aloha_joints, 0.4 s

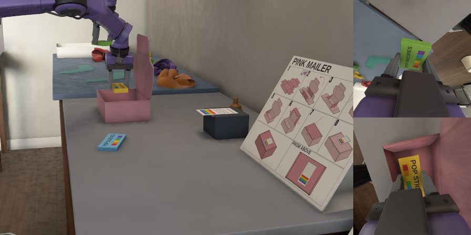R joints 98 16 66 81 -51 -65 -17, 529 26 110, -1 29 -96, 100 2 0, 49. L joints 123 46 57 96 -35 -119 16, 503 296 251, -13 26 -96, -91 -42 0, 60. Torso joints 755. Base. Camera 305 -1638 401, 25 94 -24, 97 -26 1
[2.141, 0.810, 0.999, 1.672, -0.615, -2.072, 0.287, 0.63, 1.709, 0.282, 1.154, 1.421, -0.887, -1.133, -0.291, 0.52, 0.755, 0.000, 0.000, 0.000]

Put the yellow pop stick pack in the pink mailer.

[2.146, 0.811, 0.999, 1.674, -0.612, -2.075, 0.289, 0.61, 1.565, 0.227, 1.103, 1.321, -0.995, -1.010, -0.361, 0.49, 0.754, 0.000, 0.000, 0.000]
